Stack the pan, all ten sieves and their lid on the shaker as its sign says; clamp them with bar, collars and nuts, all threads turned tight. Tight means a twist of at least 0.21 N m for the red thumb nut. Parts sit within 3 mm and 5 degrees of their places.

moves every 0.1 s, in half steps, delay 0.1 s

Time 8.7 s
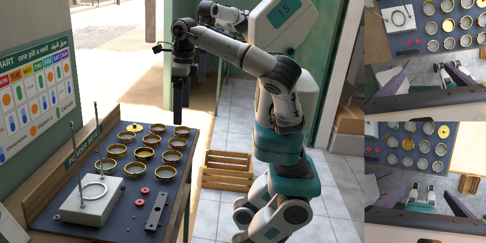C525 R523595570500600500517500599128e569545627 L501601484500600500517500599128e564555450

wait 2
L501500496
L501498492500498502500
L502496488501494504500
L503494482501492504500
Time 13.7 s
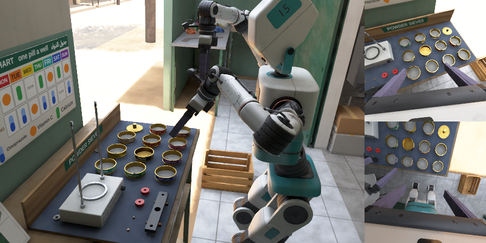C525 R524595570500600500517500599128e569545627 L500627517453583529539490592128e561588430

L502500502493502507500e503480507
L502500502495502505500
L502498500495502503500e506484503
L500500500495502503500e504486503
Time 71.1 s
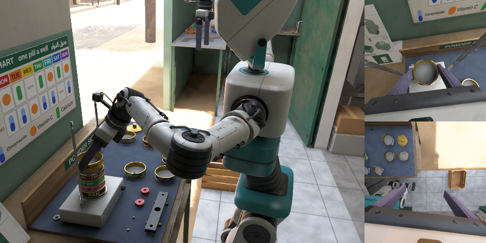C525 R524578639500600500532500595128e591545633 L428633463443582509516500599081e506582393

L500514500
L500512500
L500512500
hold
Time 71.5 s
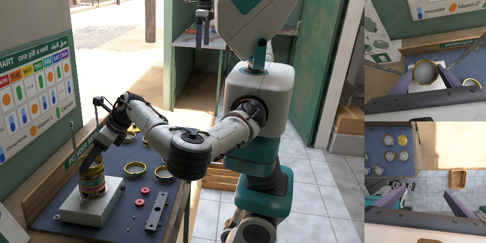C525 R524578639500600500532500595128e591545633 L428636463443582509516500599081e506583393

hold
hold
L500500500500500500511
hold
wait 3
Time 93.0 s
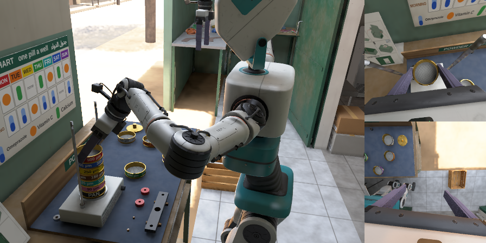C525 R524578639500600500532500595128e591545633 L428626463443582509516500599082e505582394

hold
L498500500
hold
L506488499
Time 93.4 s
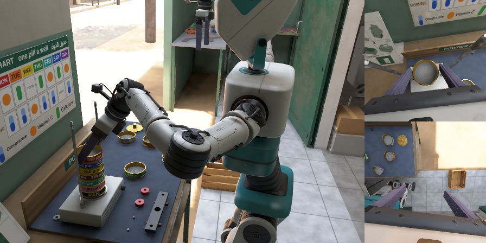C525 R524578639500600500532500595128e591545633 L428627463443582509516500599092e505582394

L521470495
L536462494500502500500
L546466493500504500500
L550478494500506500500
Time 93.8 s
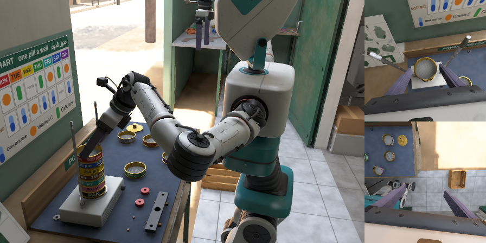C525 R524578639500600500532500595128e591545633 L433620462443582510517500599092e507582392

L553488501500510500500
L550498518500514498500
L538500537500518498500
L527502555500522500500
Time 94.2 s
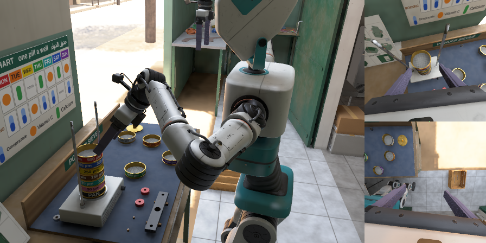C525 R524578639500600500532500595128e591545633 L443618463444582514524500597092e512585389

L519504568500526500500
L515508580500528498500e470468523
L513514591500528500500
L509518601500526500500
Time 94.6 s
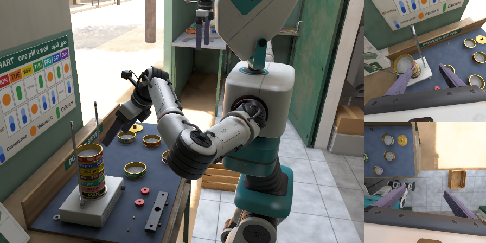C525 R524578639500600500532500595128e591545633 L448619480448582525544500590092e507581393

L504526606500522500500
L497532605502516500500
L493538604502510500500e436468578
L491540602
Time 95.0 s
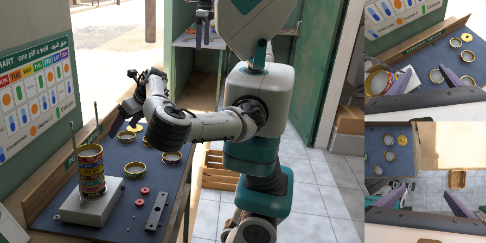C525 R524578639500600500532500595128e591545633 L448626503453582532556500583092e494573405

L489542602500504500500
L487542601502504500500
L487542601502504500500e455500598
L487540601e461504599
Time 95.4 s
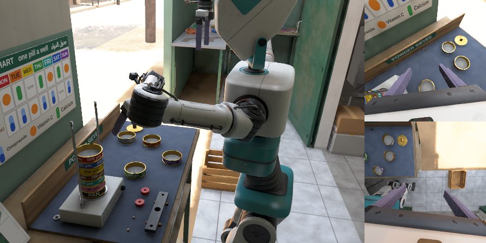C525 R524578639500600500532500595128e591545633 L446635525454582533559500581092e481569425

L487540599502504502500e467514598
L487542599e474520597
L487542599502502500500e481522600
L487542601502504500500e488526597
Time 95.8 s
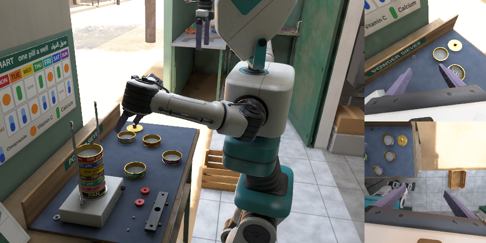C525 R524578639500600500532500595128e591545633 L444644547455582535561500579092e474572447

L485542601e494534596
L484546597500502502500e501538593
L485554589500502502500e507542590
L487560567502502500500e507546566
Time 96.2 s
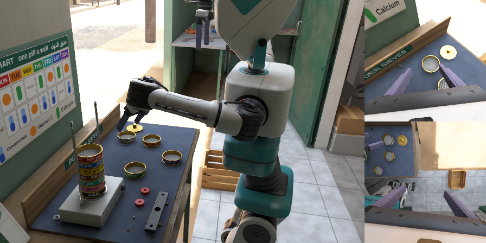C525 R524578639500600500532500595128e591545633 L442653566456582535563500578092e472578469

L487560538502502500500e505540541
L489544514e503526521
L495522503e500516502
Le499508496
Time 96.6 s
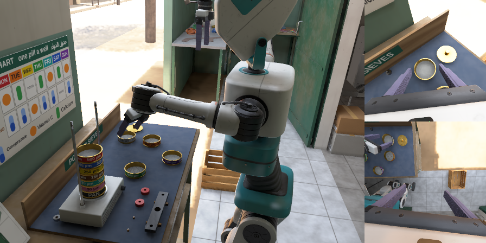C525 R524578639500600500532500595128e591545633 L439665576456582536564500577092e474586480

hold
hold
L491514505500500500508
L484530510
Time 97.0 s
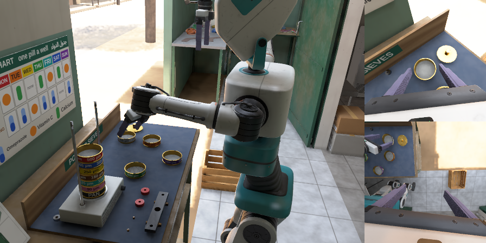C525 R524578639500600500532500595128e591545633 L439666576456582537564500577092e473587480

L482538511
L484532510
L491518507
hold
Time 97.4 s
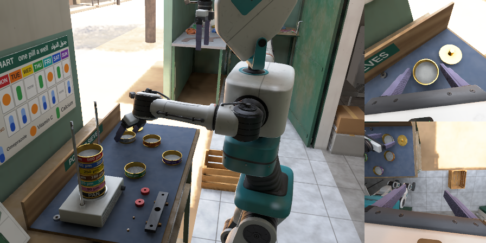C525 R524578639500600500532500595128e591545633 L436672578456582536564500577100e474593483

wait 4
L500500500500500500460
L500500500500500500460
L500500500500500500460
hold
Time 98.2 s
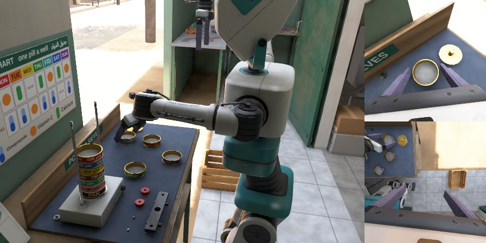C525 R524578639500600500532500595128e591545633 L436673579456582537564500577100e474593483

L500500500500500500460
L500500500500500500490
L500486500500500500490
L500458500500500500490e499470494
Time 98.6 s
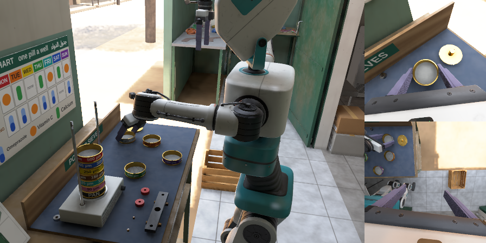C525 R524578639500600500532500595128e591545633 L436673579456582537564500577081e474593483

L502432490e496452485
L505418470500498500500
L509422447
L511436425500498500500
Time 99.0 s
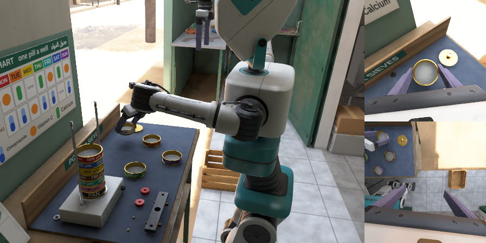C525 R524578639500600500532500595128e591545633 L437658574456582537563500577081e473585479

L513450411500496500500
L514456407e499460411
L514458405498496500500
L514460405
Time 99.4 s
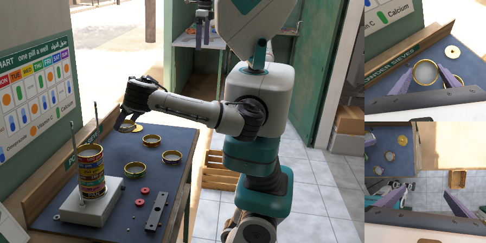C525 R524578639500600500532500595128e591545633 L439647556454581536562500579081e472576461

L514460405498496498500
L514458403500496498500e524478407
L514458403500496500500e530480406
L514458405498496500500e534490406
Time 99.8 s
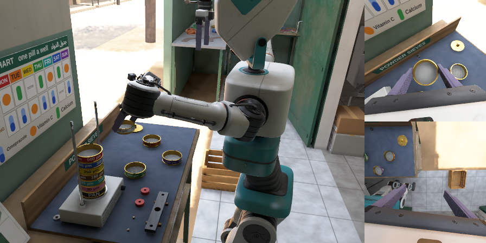C525 R524578639500600500532500595128e591545633 L443638535454582535560499580081e475570440

L514460405e540496409
L514460405498496500500e546500408
L514458403e553504412
L514458403500496500500
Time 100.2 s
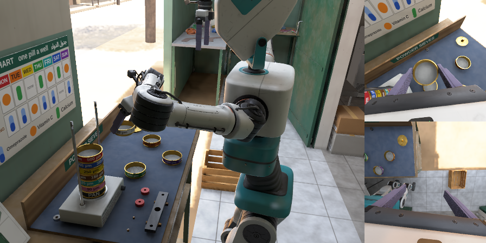C525 R524578639500600500532500595128e591545633 L445630517453582533558500581081e484569420

L512460403500494498500
L508464402498490498500
L505468399498486500500
L499474398498480500500
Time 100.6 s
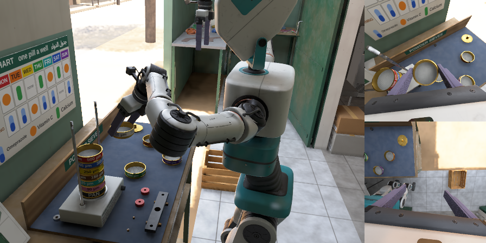C525 R524578639500600500532500595128e591545633 L448620493451582531553500585081e497574402

L494482402498476500500
L489488411500472500500
L483492422500472500500
L477496433498474500500
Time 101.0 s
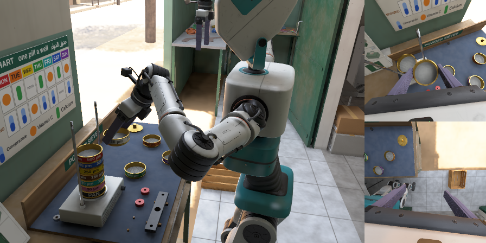C525 R524578639500600500532500595128e591545633 L447616473447582522537499593081e508582392

L467498446498478500500
L458500460500480500500
L451500476500484500500
L447502489500488500500e481478515
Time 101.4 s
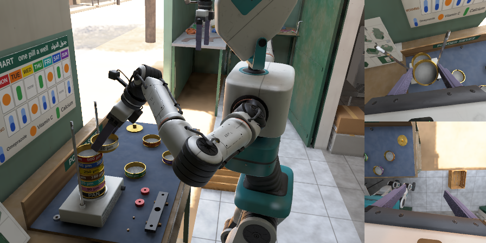C525 R524578639500600500532500595128e591545633 L439616463444582513522499598081e510584390

L447502499500492502500
L452500506500496502500
L466502507500498500500
L483500503
